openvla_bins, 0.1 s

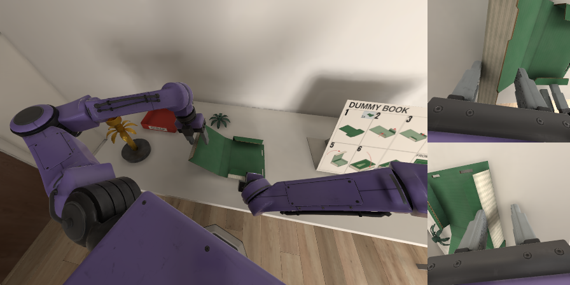R 136 159 565, 9 11 99, -15 98 -10, 39. L -60 -8 585, 24 62 75, 96 -1 -29, 54. Base. Head 30 53. Camera 582, 0 -60 -80

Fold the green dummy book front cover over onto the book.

128 128 128 128 128 128 104 121 134 138 128 128 128 146 128 128 128 128 128
